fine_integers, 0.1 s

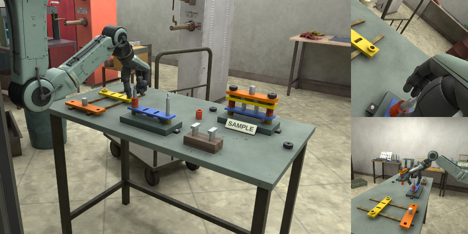R 379 267 121, 1 1 -100, 74 67 1, 41, tips 20 26 149, 31 86 150, 8 86 150, -13 48 80. Base. Camera 218 -998 507, 24 90 -36, 97 -24 4
37856,26668,12082,12677,28703,120,4083,1969,2584,14886,3071,8561,14966,837,8593,14989,-1333,4847,7957,0,0,0

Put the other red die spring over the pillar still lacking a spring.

39125,26530,15575,12681,28716,82,4051,1955,2651,14902,3068,8569,14963,833,8601,14985,-1331,4848,7969,6,0,-1
